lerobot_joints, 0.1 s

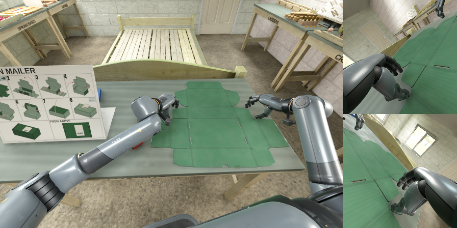R joints -13 36 34 109 70 -66 -34, 474 -523 807, 30 7 -95, 92 25 31, 49, tips 16 15 124, 27 80 125, 6 81 124, -16 81 121. L joints 43 22 -59 98 20 -48 36, 575 -140 808, 22 -23 -95, -67 67 -32, 50, tips 17 -14 124, 27 -80 125, 6 -81 124, -16 -80 121. Torso joints 550. Base. Head -15 48. Camera 126 -20 1303, 65 -17 -74, -26 -97 0
{"right_j1.pos": -12.7, "right_j2.pos": 36.0, "right_j3.pos": 33.8, "right_j4.pos": 109.2, "right_j5.pos": 69.8, "right_j6.pos": -66.2, "right_j7.pos": -33.6, "right_grip.pos": 51, "right_thumb_x.pos": 15.9, "right_thumb_y.pos": 14.7, "right_thumb_z.pos": 123.5, "right_index_x.pos": 26.6, "right_index_y.pos": 79.9, "right_index_z.pos": 124.6, "right_middle_x.pos": 5.6, "right_middle_y.pos": 80.6, "right_middle_z.pos": 124.4, "right_ring_x.pos": -15.6, "right_ring_y.pos": 80.7, "right_ring_z.pos": 121.2, "left_j1.pos": 43.3, "left_j2.pos": 22.1, "left_j3.pos": -59.5, "left_j4.pos": 98.1, "left_j5.pos": 19.6, "left_j6.pos": -48.1, "left_j7.pos": 35.7, "left_grip.pos": 52, "left_thumb_x.pos": 16.6, "left_thumb_y.pos": -14.1, "left_thumb_z.pos": 124.1, "left_index_x.pos": 26.5, "left_index_y.pos": -79.7, "left_index_z.pos": 124.6, "left_middle_x.pos": 5.6, "left_middle_y.pos": -80.6, "left_middle_z.pos": 124.4, "left_ring_x.pos": -15.6, "left_ring_y.pos": -80.4, "left_ring_z.pos": 121.1, "t1.pos": 550.4, "forward.pos": 0.0, "left.pos": 0.0, "turn_left.pos": 0.0, "pan.pos": -14.9, "tilt.pos": 48.1}

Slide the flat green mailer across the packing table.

{"right_j1.pos": -17.0, "right_j2.pos": 33.6, "right_j3.pos": 35.7, "right_j4.pos": 113.7, "right_j5.pos": 71.7, "right_j6.pos": -66.9, "right_j7.pos": -34.7, "right_grip.pos": 57, "right_thumb_x.pos": 16.8, "right_thumb_y.pos": 9.6, "right_thumb_z.pos": 124.1, "right_index_x.pos": 26.5, "right_index_y.pos": 79.7, "right_index_z.pos": 124.3, "right_middle_x.pos": 5.6, "right_middle_y.pos": 80.7, "right_middle_z.pos": 124.4, "right_ring_x.pos": -15.9, "right_ring_y.pos": 80.7, "right_ring_z.pos": 121.2, "left_j1.pos": 39.4, "left_j2.pos": 24.2, "left_j3.pos": -59.7, "left_j4.pos": 104.6, "left_j5.pos": 16.5, "left_j6.pos": -51.1, "left_j7.pos": 37.5, "left_grip.pos": 56, "left_thumb_x.pos": 16.9, "left_thumb_y.pos": -10.5, "left_thumb_z.pos": 124.3, "left_index_x.pos": 26.5, "left_index_y.pos": -79.8, "left_index_z.pos": 124.3, "left_middle_x.pos": 5.6, "left_middle_y.pos": -80.7, "left_middle_z.pos": 124.4, "left_ring_x.pos": -15.7, "left_ring_y.pos": -80.3, "left_ring_z.pos": 121.1, "t1.pos": 550.1, "forward.pos": 0.0, "left.pos": 0.0, "turn_left.pos": 0.0, "pan.pos": -14.9, "tilt.pos": 48.1}
